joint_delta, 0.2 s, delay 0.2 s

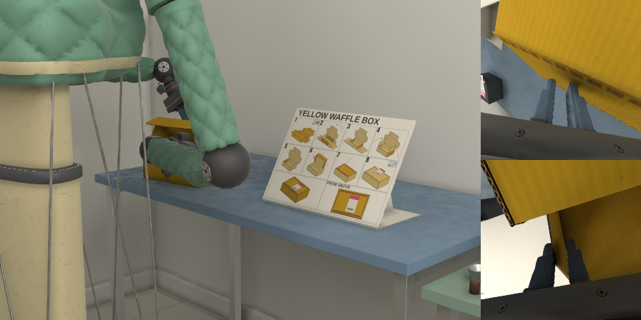R joints 1 23 -58 109 -75 -71 94, 560 -32 133, 98 -19 -6, 20 98 8, 16. L joints 41 44 -67 111 74 -62 47, 630 67 189, -4 -54 -84, 11 83 -54, 16. Torso joints 931. Base. Camera -1230 -1297 509, 83 52 -19, 53 -85 -1

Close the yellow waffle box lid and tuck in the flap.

R450519487598607491428499 L500499500498500500499501 T501 B500500500
